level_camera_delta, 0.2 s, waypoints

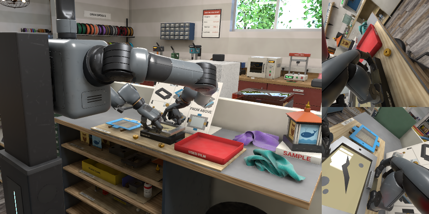R 67 417 1314, -1 100 0, -68 -1 73, 20, tips 17 21 108, 26 70 109, 6 45 64, -14 42 57. L -23 417 1199, 21 94 27, -87 5 49, 20, tips 17 -22 108, 26 -71 109, 6 -45 64, -14 -42 57. Base. Camera 473, 1 24 97, 100 -2 0

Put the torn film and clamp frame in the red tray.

R510483494500500500485t501512496i499486494m500500501r500500500 L510482493500500500485t502488496i499511496m500500499r500500501 B500500500
